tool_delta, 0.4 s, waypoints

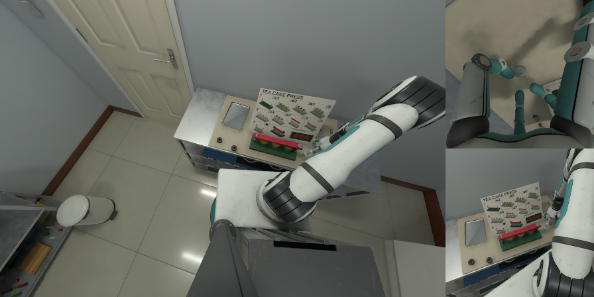R 607 873 363, 0 100 0, 8 0 100, 38, tips 0 -27 132, 113 -37 129, 16 22 133, -16 22 133, -111 -36 131. Base. Camera 920, 0 91 40, 100 0 0

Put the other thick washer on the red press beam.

R501499528500500500501t500500500i500500500m500499500r500500500l498500498 B500500500
